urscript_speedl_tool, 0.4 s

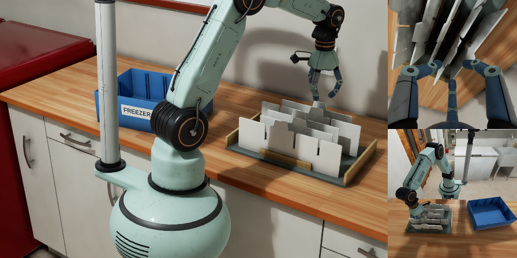R 390 686 1561, 0 100 -1, 59 1 81, 47, tips 0 -31 147, 27 16 147, -27 16 147. Base. Camera 882, -1 46 89, 100 2 0

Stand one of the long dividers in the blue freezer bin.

speedl(in_tool([0.021, -0.001, 0.098, -0.01, 0.04, 0.00]), a=5)
rq_move(242)
set_thumb([0.000, 0.032, -0.015])
set_index([-0.042, -0.023, -0.022])
set_middle([0.042, -0.023, -0.022])
set_base([0.000, 0.000, 0.000])
